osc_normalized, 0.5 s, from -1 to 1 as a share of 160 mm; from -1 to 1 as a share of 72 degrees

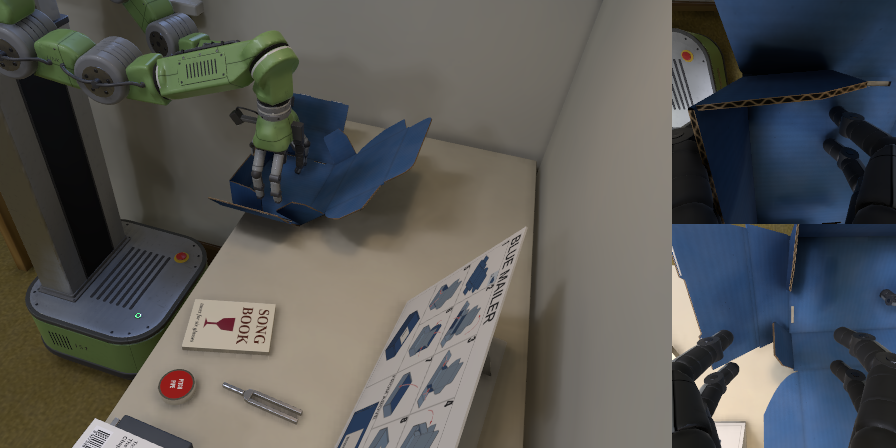R 597 -138 137, 4 7 -100, 2 100 7, 95, tips 18 -56 146, 18 56 147, -18 56 147, -18 -56 147. L 515 72 14, 7 -1 -100, 100 -2 7, 84, tips 18 51 147, 18 -49 146, -18 -50 147, -18 50 147. Base. Camera 922 -951 802, -18 72 -67, 95 30 6

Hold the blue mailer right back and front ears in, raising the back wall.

[0.003, -0.010, -0.038, 0.000, 0.000, 0.000, -0.05, 0.000, 0.079, 0.000, 0.000, -0.109, 0.000, 0.000, -0.114, -0.002, 0.000, 0.120, 0.000, 0.000, 0.000, 0.000, 0.000, 0.000, 0.000, -0.33, 0.000, 0.000, 0.000, 0.000, 0.000, 0.000, 0.000, 0.000, 0.000, 0.000, -0.027, -0.003, 0.000, 0.000, 0.000]
